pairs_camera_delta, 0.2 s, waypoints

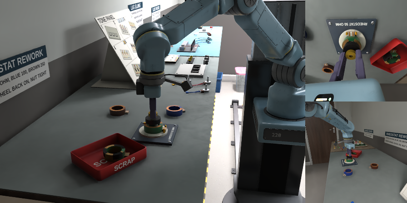R 1 32 862, 2 93 36, -1 36 -93, 24. Camera 405, -2 -93 -35

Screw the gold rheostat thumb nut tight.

position x=-7 y=+0 z=+2 rotation rx=+0.4 ry=+26.6 rz=+10.4 grip=-8
